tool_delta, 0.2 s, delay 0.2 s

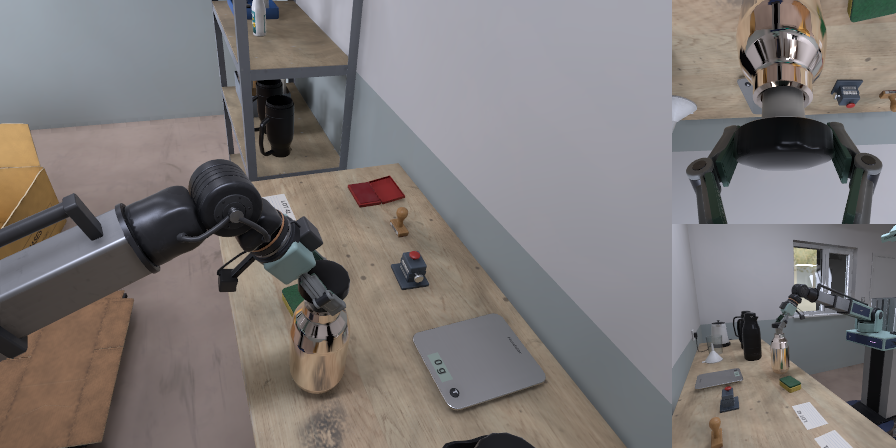R 19 477 422, 56 81 17, -30 0 95, 75. Base. Camera 739, 4 64 76, 100 -7 0

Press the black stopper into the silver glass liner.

R499500496500501500490 B500500500
